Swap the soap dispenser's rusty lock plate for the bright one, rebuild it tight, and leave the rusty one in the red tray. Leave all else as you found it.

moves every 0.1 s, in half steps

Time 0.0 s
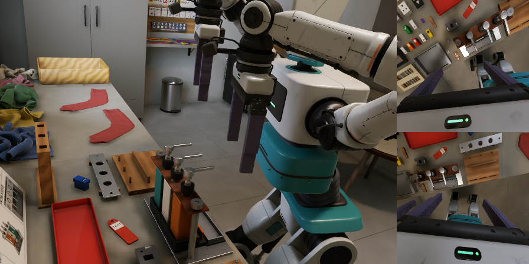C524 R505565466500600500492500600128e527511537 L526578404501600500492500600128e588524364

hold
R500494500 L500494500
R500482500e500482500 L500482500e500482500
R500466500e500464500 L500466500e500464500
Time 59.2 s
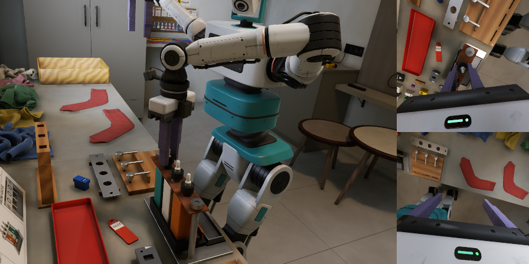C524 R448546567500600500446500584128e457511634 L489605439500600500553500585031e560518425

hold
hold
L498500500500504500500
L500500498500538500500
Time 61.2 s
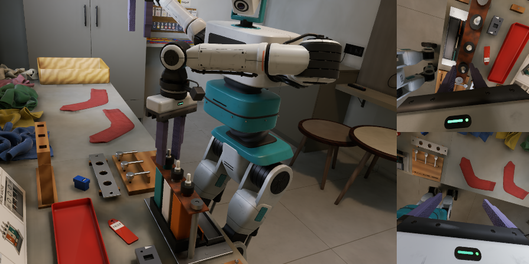C524 R448546567500600500446500584128e457511634 L489605440500600500426500433041e561529421

L500502500500612500500e500506498
L500500500500612500500
L500498500500612500500
L500500500498610500500
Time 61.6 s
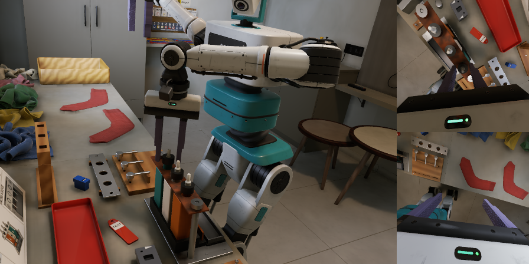C524 R448546567500600500446500584128e457511634 L489605439500600500401500512041e562531420

L500502500498608500500e498504500
L500500500500574500500
L500500500500528500500
hold
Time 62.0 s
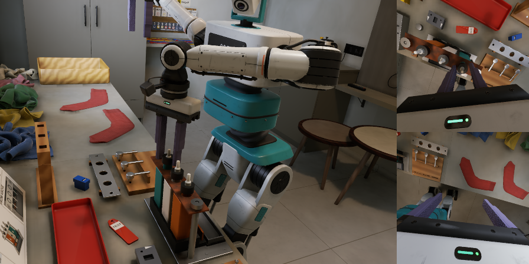C524 R448546567500600500446500584128e457511634 L489605439500600500415500553041e562532420

hold
L500500500500500500460
hold
hold
hold
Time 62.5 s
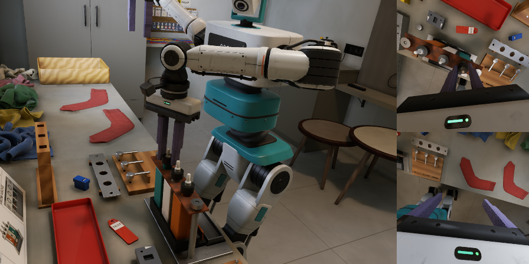C524 R448546567500600500446500584128e457511634 L489605439500600500415500553031e562532420

L500500500500496500500
L500500500500460500500
L500500500500416500500
L500500500500394500500e497488504
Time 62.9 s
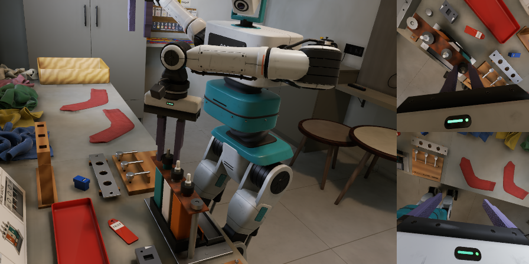C524 R448546567500600500446500584128e457511634 L489605439500600500401500513031e562532420

L500500500502390500500
L500500500502388500500
L500500500502388500500
L500500502502388500500e497486504
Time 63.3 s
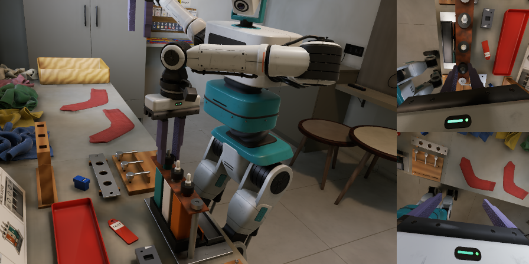C524 R448546567500600500446500584128e457511634 L489605439500600500425500434031e562530421

L500500502502388500500
L502500502502388500500
L502500502502388500500
L500500502502388500500e501486504
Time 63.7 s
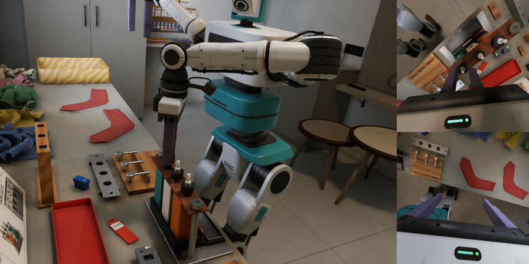C524 R448546567500600500446500584128e457511634 L489605439500600499501499400031e561528421

L500500502502388500500
L500500500502388500500
L500500500502390500500e499488504
L500500502502390500500
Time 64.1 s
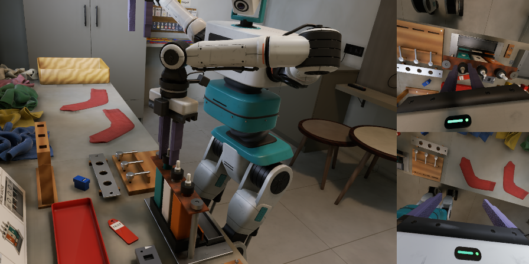C524 R448546567500600500446500584128e457511634 L489605439501600499576499435031e561524422

L500500502502388502500
L500500502502388502500e501486504
L500500500502388500500
L498498500502388500500
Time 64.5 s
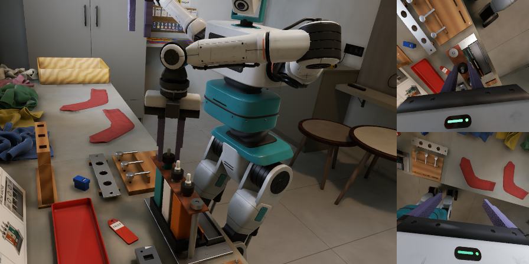C524 R448546567500600500446500584128e457511634 L489605439501600500599499515031e561521423

L498496502502388500500
L500496500500388500500e499478510
L500496500500392500500
L500496500500428500500
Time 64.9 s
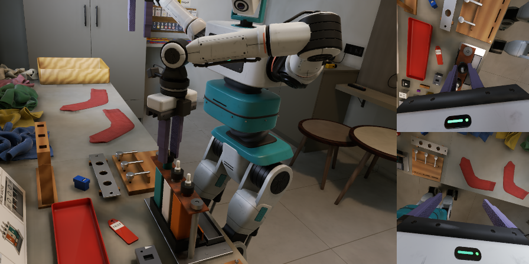C524 R448546567500600500446500584128e457511634 L489604440500600500557500582031e561518425

L500498500500472500500
hold
hold
L500480500500516500500
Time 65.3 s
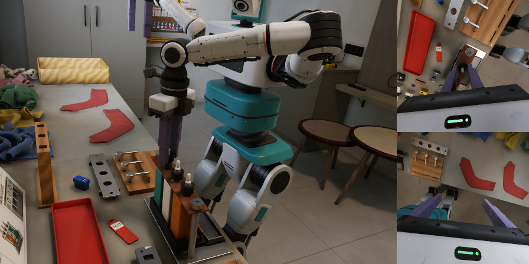C524 R448546567500600500446500584128e457511634 L489603440500600500554500584031e561517425

L500458500500534500500
L500450500500564500500
L500452502498590500500
L496460512498602500500
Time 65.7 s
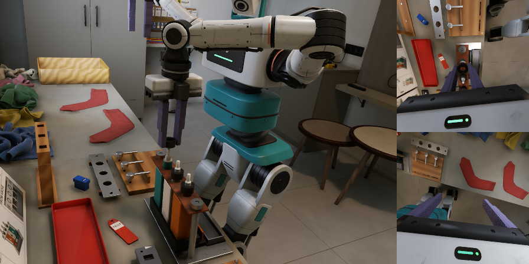C524 R448546567500600500446500584128e457511634 L489592440500600500590500544031e562516425

L493468523500604500500e489496505
L486480543500604500500
L480492558500604500500
L477500568500604500500
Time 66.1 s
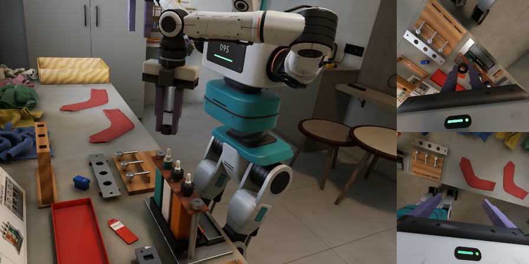C524 R448546567500600500446500584128e457511634 L486589449500600500597500475031e558516427

L477504569500604500500
L479512568500604500500e456504514
L479520564500604500500
L480526562502602500500
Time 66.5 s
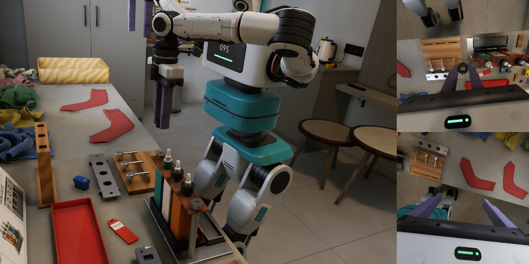C524 R448546567500600500446500584128e457511634 L481591464501600499549499413031e548518430

L480534558502602500500
L480542556500604502500
L481548554500604502500e456528514
L483550554502604500500e457526516
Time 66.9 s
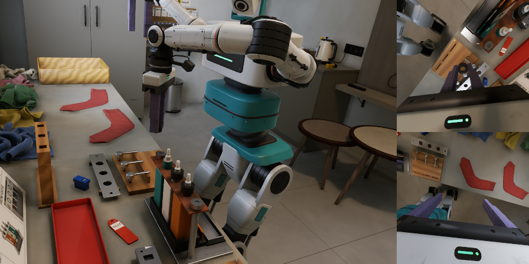C524 R448546567500600500446500584128e457511634 L477602478500600500462500407031e537524433

L483548552502604500500
L481548552500604500500
L481550554500604502500
L483550554500604502500
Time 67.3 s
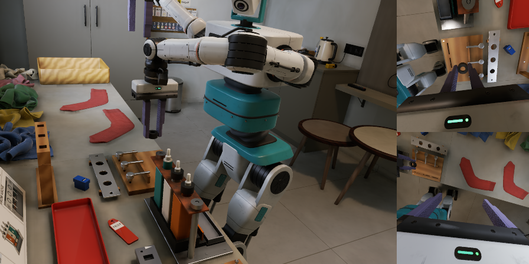C524 R448546567500600500446500584128e457511634 L473613490500600500407500463031e527532438

L483548552500604500500
L483548552500604500500
L483550554500604500500e463528535
L483552552500602502500
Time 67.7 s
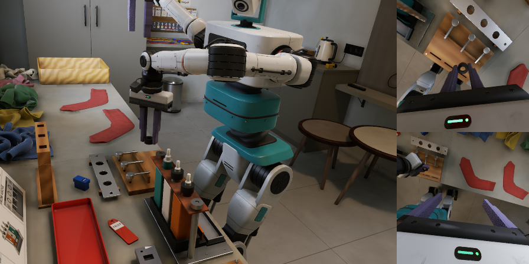C524 R448546567500600500446500584128e457511634 L469624502501600500409501541031e518539445

L483554550502598502500
L487564539502576500500
L491572525500548500500
L496560512500524502500
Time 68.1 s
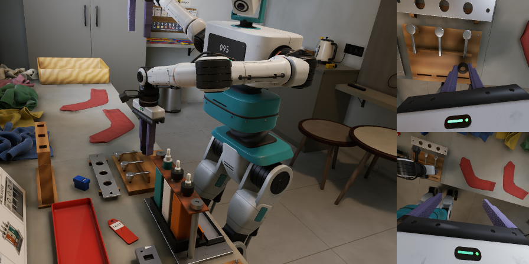C524 R448546567500600500446500584128e457511634 L467638509501600500440500580031e512549453

L499538504
L502518498500500500500
L500506498
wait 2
L500500500500500500513
hold
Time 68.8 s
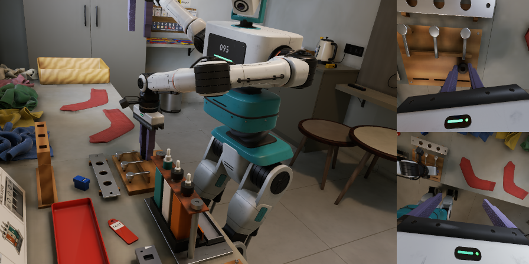C524 R448546567500600500446500584128e457511634 L467642509500600500440500580031e512551453

hold
hold
hold
hold
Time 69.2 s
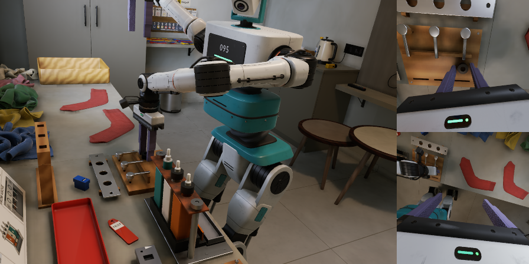C524 R448546567500600500446500584128e457511634 L467642509500600500440500580044e512551453

L500488500
L500464500
L504440484500502500500
L514420459500506500500
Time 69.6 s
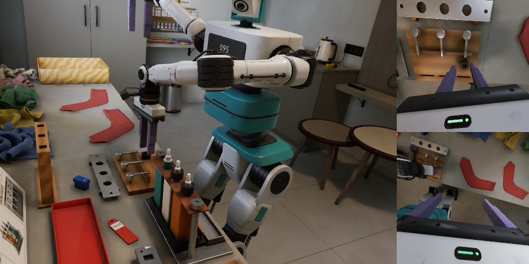C524 R448546567500600500446500584128e457511634 L468632507500600500442500581044e513547451

L522410438500510500500
L529412419500512500500
L532414411500514498500
L532414410498516498500
